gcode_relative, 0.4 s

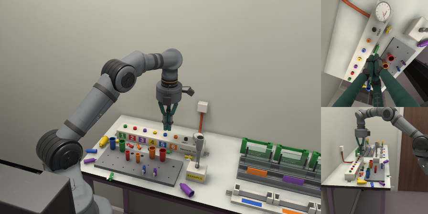R 602 -107 948, 1 0 -100, -32 -95 -1, 2. Base. Camera -390 -393 1641, 82 27 -50, 32 -95 2

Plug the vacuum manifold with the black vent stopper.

G91 G1 X-24.5 Y69.3 Z-41.2 A-0.3 B0.0 C21.5 S0.6
